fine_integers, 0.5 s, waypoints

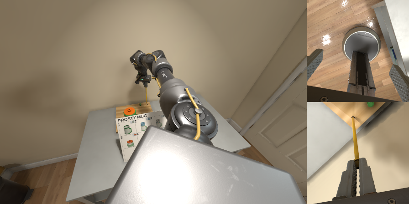R 469 -814 251, 3 -33 -94, 100 9 0, 7. L 363 136 535, 0 0 -100, 0 -100 0, 110. Base. Head -67 40. Camera 85 -79 765, 30 -70 -65, -92 -39 0
46888,-81440,25144,19386,21277,-3309,663,36346,13608,53511,31414,22,-24,11000,0,0,0,-11696,7028

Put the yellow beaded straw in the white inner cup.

45682,-64925,35557,13693,24905,-2377,48,36228,13635,53548,31408,20,2,11000,0,2,2,-11668,7022
